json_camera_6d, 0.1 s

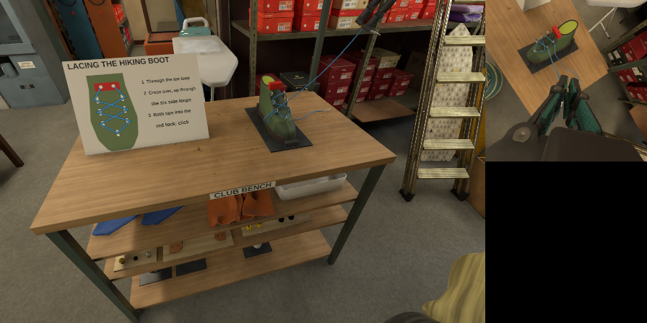R 358 -407 651, -38 46 80, 53 -60 60, 5. Camera 472, 0 -77 -64
{"arm": {"position": [0.358, -0.407, 0.651], "rotation": [-0.757, -0.653, 0.015, 0.529, -0.599, 0.600], "gripper": 0.005}}

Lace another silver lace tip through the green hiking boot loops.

{"arm": {"position": [0.368, -0.439, 0.619], "rotation": [-0.668, -0.740, 0.074, 0.663, -0.548, 0.510], "gripper": 0.000}}
